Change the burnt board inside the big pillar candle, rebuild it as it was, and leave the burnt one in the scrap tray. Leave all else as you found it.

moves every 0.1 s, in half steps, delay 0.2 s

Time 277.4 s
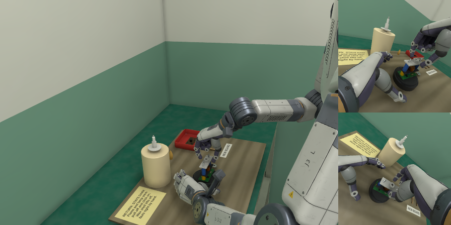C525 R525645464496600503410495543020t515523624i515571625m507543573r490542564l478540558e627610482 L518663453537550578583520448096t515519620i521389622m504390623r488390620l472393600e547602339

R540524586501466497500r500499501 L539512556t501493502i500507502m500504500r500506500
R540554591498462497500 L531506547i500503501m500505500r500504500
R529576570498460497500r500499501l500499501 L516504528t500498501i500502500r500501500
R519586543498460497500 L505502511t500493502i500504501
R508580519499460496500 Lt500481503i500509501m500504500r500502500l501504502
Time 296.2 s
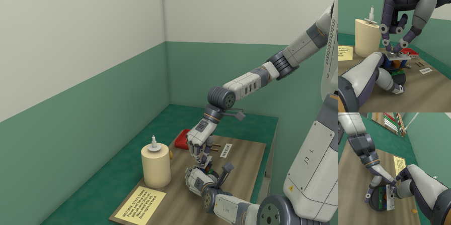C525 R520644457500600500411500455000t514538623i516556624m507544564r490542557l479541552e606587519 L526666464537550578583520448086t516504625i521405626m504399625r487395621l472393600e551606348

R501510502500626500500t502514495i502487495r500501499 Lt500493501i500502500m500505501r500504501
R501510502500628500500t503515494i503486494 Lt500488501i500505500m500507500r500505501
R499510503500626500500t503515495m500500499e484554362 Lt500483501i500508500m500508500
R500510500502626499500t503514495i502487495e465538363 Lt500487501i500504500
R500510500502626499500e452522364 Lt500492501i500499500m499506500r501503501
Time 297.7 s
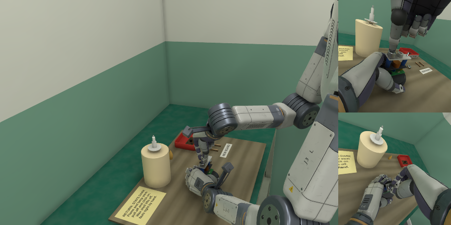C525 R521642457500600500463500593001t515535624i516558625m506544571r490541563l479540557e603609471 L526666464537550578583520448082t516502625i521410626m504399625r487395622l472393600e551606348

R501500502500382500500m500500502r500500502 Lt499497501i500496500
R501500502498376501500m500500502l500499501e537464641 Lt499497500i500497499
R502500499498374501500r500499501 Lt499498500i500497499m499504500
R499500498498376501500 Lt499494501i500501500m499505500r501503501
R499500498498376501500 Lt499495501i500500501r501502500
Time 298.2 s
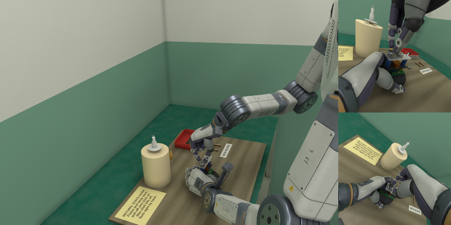C525 R521643457500600501404500528001t515535624i516559625m506544574r490541565l478539559e612603499 L526666464537550578583520448085t516503625i521406626m504399625r487395621l472393600e551606348

R500500500497378499500 Lr500501500
R501498502497388499500 Lt499497500i500499500m500504500
R499498503497396499500 Lt499495501i500501500r500503501
R498498501497400499500e431424541 Lt500491501i500503500m500506500r500504501
R497498502497402499500 Lt500492501i500502500r500502501
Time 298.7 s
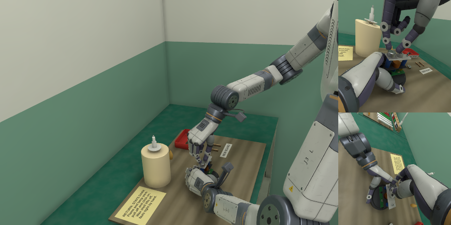C525 R521643457500600501423501436001t515535624i516559625m506544574r490540566l478539559e604584521 L526666464537550578583520448086t516504625i521406626m505400625r487395621l472393600e551606348

R496498501498400501500 Lt499494501i500500499m499505501r500503501
R497498499497394499500 Lt499496501i500498500r501501500
R499498498497386499500 Lt499498501i500497500m499504501r501500500
R497498499499380498500 Lt499498500
R498500497500376500500e401478429 Lt499496500r500502501
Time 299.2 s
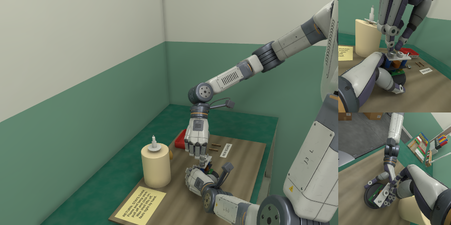C525 R521643457500600500499500400001t515535624i516559625m506544574r490540566l478539559e586575519 L526666464537550578583520448086t516504625i521406626m504399625r488395621l472393600e551606348

R499500498500376500500 Lt500491501i500503500m500506500r500503501
R499500498500376500500e409466419 Lt500486501i500506500m500508500r500504501
R500500500502376499500 Lt500489501i500504500m499507500r500502500
R498500501503376501500e431466421 Lt499493501i500499500m499506500r500501500
R500500500503376501500 Lt499496501i500497500m499505501r500501500
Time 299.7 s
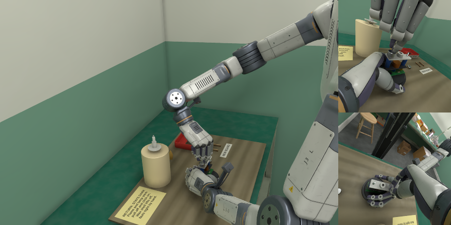C525 R521643457500600499586499448001t515535624i516559625m506544574r490540566l478539559e565569501 L526666464537550578583520448082t516502625i521410626m505399625r488395622l472393600e551606348

R498502501503382501500 Lt499497501i500497500r500501500
R498510501503422501500 Lt499497500i500497499m500504500
R498518501503474501500 Lt500497500r500502500
R499516503502540499500e507510503 Lt500495501i500499500m499505500r500503501
R501510502500588500500e520516530 Lt500497501r500501500
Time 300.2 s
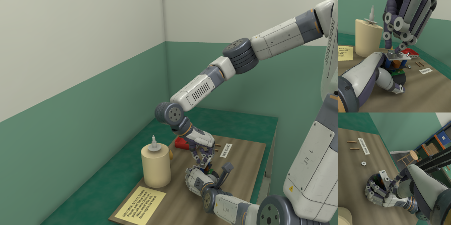C525 R520644457500600500598500520001t515535624i516558625m506544574r490540566l478539559e557565490 L526666464537550578583520448086t516503625i521405625m505399625r487395621l472393600e551606348

R499510503500618500500e538524554 Lm499504500
R500510500500624500500t501501500e557536568 Lt500498500
R500510500500626500500i499502501 Lt500497501r500503501
R498510501500626500500 Lt500496501m500505501
R499510503500626500500 Lm500504501r500502501
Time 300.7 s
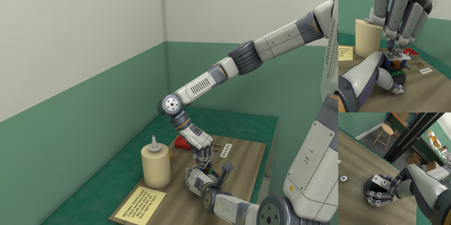C525 R521644457500600500578500438001t514534625i516557625m506544574r490540566l478539559e566570502 L526666464537550578583520448086t516504625i521405626m504399625r487395621l472393600e551606348

R499510503498626501500t501501500e599526578 Lt500495501i500501500m500505501r501502501
R499510503499624503500t501501500e599518571 Lt500490501i500503501m500507501r501503501
R499510503500622500500i499503501e593512561 Lt500487501i500505500m500508500
R499510503500614500500e588524540
R501510504498604501500e582534520 Lt500490501i500502500
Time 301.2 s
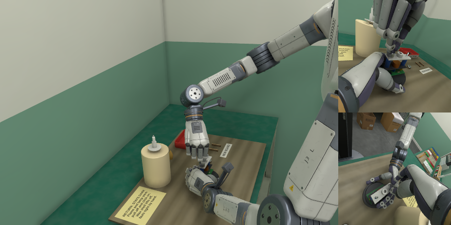C525 R521644456500600500487500401001t515535625i516558625m506544574r490540566l478539559e588575520 L526666464537550578583520448083t516502625i521408627m504399625r487395622l472393600e551606348

R501510502498598501500t501502499e574540504 Lt500495501i500497500m499506501r500501500
R501510502500596500500e567548489 Lt500497501i500496500m499505501
R501508502500598500500 Lt499498500i500496499r500501500
R500508500500604500500t502502500i500499500 Lr500502501
R500508500500616500500 Lt500494500i500501500r500503501
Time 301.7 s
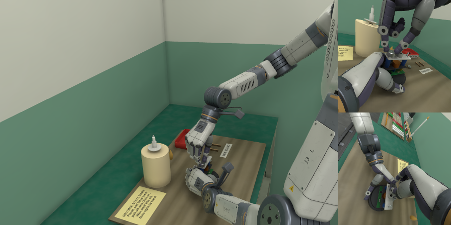C525 R521644457500600500419500442003t515535624i515561626m506544574r490540566l478539559e605585520 L526666464537550578583520448085t516503625i521407626m504399625r487395621l472393600e551606348

R499508503501624502500i500498500 Lt500496500i500500501r500501500
R499508503501628502500 Lt500497501i500499500m500504500r500499500
R499508503500626500500e500566366 Lt500498501
R501508502500626500500i500498499e481550362 Lr500501500
R501508502502626499500i500497499e465534363 Lt500499500i500499500r500501500
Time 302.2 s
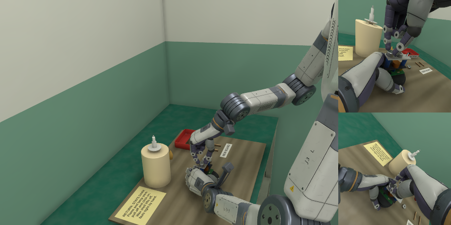C525 R520644457500600499407500536003t515534625i515560626m506544574r490540566l478539559e612604495 L526665464537550578583520448086t516503625i521405626m504399625r487394622l472393600e551606348

R501508502502626499500t502503499e453518363
R501500502502594499500t502504499
R501490502503548501500
R501488502i500497499
Rt500501500
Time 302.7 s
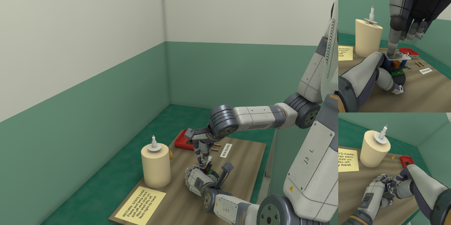C525 R520644457500600500463500593000t516536624i516559626m506544574r490540566l478539559e604609469 L526666464537550578583520448087t516504624i521404626m505400625r487394621l472393600e551606348

Rt499498501i500501500 Lm499503500
hold
Rt499498500
R498500501500486500500 Lt500499500
R498500501500446500500 Li500499500
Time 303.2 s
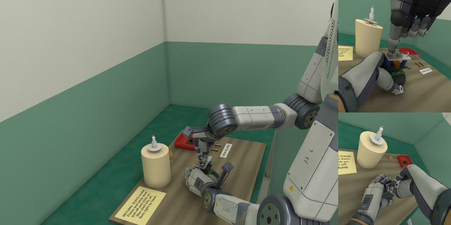C525 R521643457500600501464499593001t516535625i516558625m506544574r490540566l478539559e604609469 L526666464537550578583520448087t516504624i521404626m504400625r487395621l472393600e551606348

R501500502500404500500e541494602
R503500501500382500500
R501500502500376500500
R500500500500376500500e519448638
R500500500499376498500
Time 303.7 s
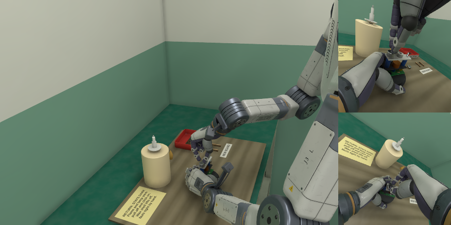C525 R520643457500600501411499546001t515535624i516558625m506544574r490540566l478539559e612606491 L526666464537550578583520448088t516505624i521403626m504400625r487395621l472393600e551606348

R500498500497376499500 Lt499498501
R500498500497380499500
R499500503497388499500
R498500504497396499500 Lt500496501i500501500
R497498502497402499500 Lt500492501i500504500m499505501r500501500
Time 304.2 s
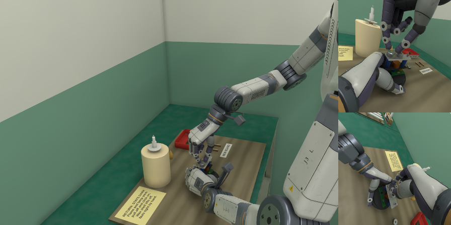C525 R521643457500600501414501448001t515535624i516558625m506544574r490540566l478539559e606588518 L526666464537550578583520448088t516505625i521403626m504400625r487395621l472393600e551606348

R497498502497402499500e430442517 Lt500489501i500505500r500502500
R497498499497400499500 Lt500490501m499506501
R497498502497390499500 Lt499494500i500500501m500505500
R499500498497380499500 Lt499497500i500498500
R499500498499378498500 Lt499498501i500498500
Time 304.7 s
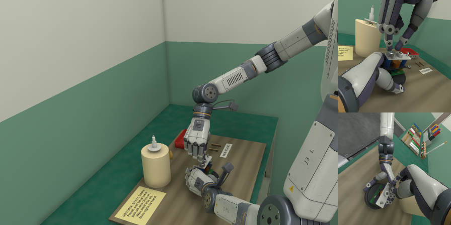C525 R520643457500600501483501401001t515535624i516558625m506544574r490540566l478539559e590576521 L526666464537550578583520448084t516502625i521408626m504399625r487395621l472393600e551606348

R499500498500376500500 Li500498500m499504501
R499498498500376500500e402470420 Lt500498501i500498500
R499498498502376499500e406460418 Lt500496500
R498498501502376499500 Lt500492501i500502500m499505500
R498502501502388499500 Lt500487501i500505500m500507500r501503501
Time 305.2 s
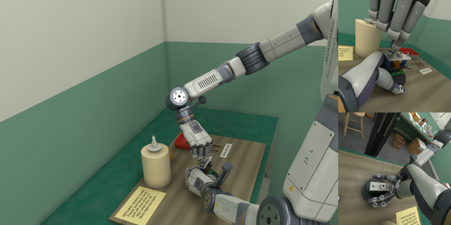C525 R520643457499600499576500435001t515535624i516558625m506544574r490540566l478539559e568570504 L526665464537550578583520448087t516504625i521405626m504400625r487395621l472393600e551606348

R500512500502432499500 Lt500486501i500505500
R500518500503486498500 Lt499491501i500501500m499505500
R501514504502550499500e519512521 Lt499496501i500498500r500502500
R499512503501596502500e546524556 Lt499498501i500497500m499505501r500501500
R499512506501622502500 Lt499498500i500497499
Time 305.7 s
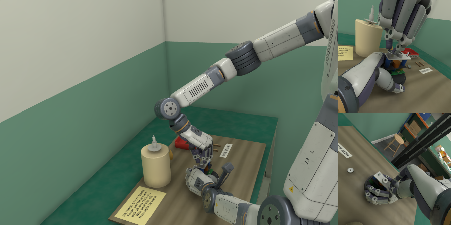C525 R520644456501600499595499469001t515535624i516557625m506544574r490540566l478539559e561568495 L526666464537550578583520448083t516502625i521408626m504399625r487395621l472393600e551606348

R499512503500626500500i500502501 Lt500498500m500504500r501502501
R498512504500626500500i499503501
R498512504500626500500 Li500499500
R499512506500626500500i499504501e598520570 Lt500499500r500501500
R501512504500622500500e592512560 Li500499500
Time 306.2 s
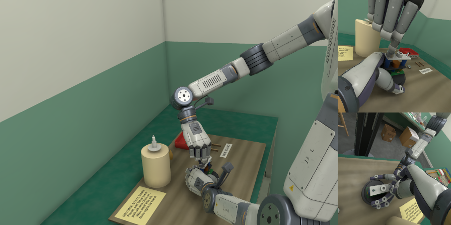C525 R520644456500600500523500403001t515535624i516557625m506544574r490540566l478539559e580575514 L526666464537550578583520448086t516503625i521405625m504399625r487395622l472393600e551606348

R501512504500610500500e571500547
R501512504500598500500i499504501
R502512503500592500500
R501512502500590500500i499504502 Lt500499500
R501512502500592500500i499505502
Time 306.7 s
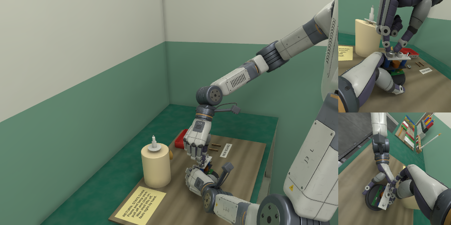C525 R520644457500600500439500421001t515535624i516557625m506544574r490540566l478539559e597577524 L526666464537550578583520448086t515503624i521404625m504399625r487395621l472393600e551606348

R501512502500600500500
R501512502500614500500
R499512503502624499500i499507502
R501512504502628499500
R501512504502628499500e499572371
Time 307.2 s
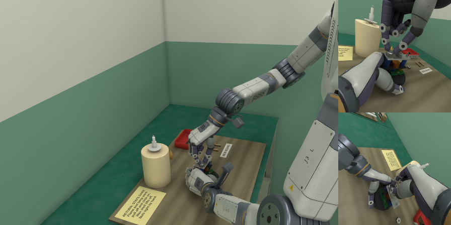C525 R520644456499600500400499495000t515535624i516557625m506544574r490540566l478539559e609595511 L526665464537550578583520448086t515503624i521404625m504399625r487395621l472393600e551606348

R501512504500626500500i498508502e481556369
R501512504502626499500e466540367
R501510504502626499500i498508501e454526365
R501498502502594499500
R500488500502548499500i501497499
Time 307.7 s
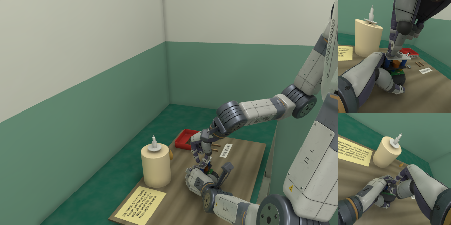C525 R520645457500600500446500584005t513533624i515564627m506544574r490540566l478539559e605607479 L526666464537550578583520448086t515503624i521404625m504399625r487395621l472393600e551606348

R499486503t502502500i501495499
hold
hold
Lt500499501
R497500499
